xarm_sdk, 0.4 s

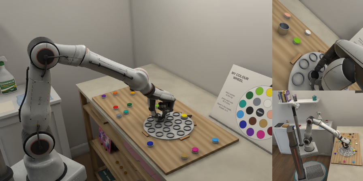R 594 -241 49, 1 -1 -100, 96 -28 1, 10, tips 21 45 176, 22 89 178, 10 64 89, -15 61 80, -31 59 73. Base. Camera -442 -905 805, 71 55 -44, 58 -81 -7
arm.set_servo_cartesian([594.3, -241.1, 49.0, 179.6, 0.3, 73.8])
arm.set_gripper_position(65)
arm.move_thumb(20.6, 44.7, 176.1)
arm.move_index(21.7, 89.2, 177.7)
arm.move_middle(9.7, 63.7, 89.4)
arm.move_ring(-14.7, 61.2, 80.0)
arm.move_little(-31.0, 59.5, 72.6)
base.move(0.0, 0.0, 0.0)

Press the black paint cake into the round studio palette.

arm.set_servo_cartesian([591.5, -239.8, 32.9, 179.6, 0.2, 73.8])
arm.set_gripper_position(0)
arm.move_thumb(23.3, 65.8, 169.6)
arm.move_index(24.9, 68.4, 170.7)
arm.move_middle(9.7, 64.5, 88.6)
arm.move_ring(-15.0, 61.3, 79.4)
arm.move_little(-30.2, 59.4, 72.9)
